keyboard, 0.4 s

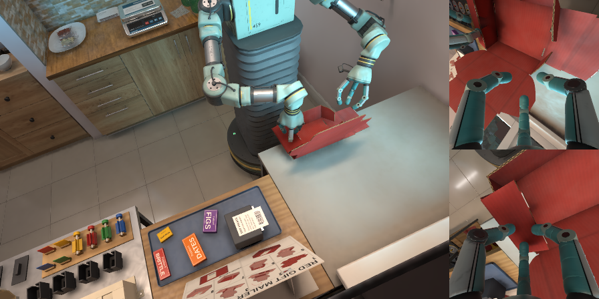R 140 915 679, 0 100 1, 80 0 -61, 32, tips 0 -26 146, 20 11 145, -21 12 146. L 379 845 756, -35 81 -47, 33 58 74, 49, tips 0 33 146, 28 -16 147, -28 -16 147. Base. Camera 1802, -13 82 56, 99 16 0

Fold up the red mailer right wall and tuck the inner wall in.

R> r1 w2 z8 thumb 0 -2 1 index 3 2 1 middle -2 2 0 L> r1 w1
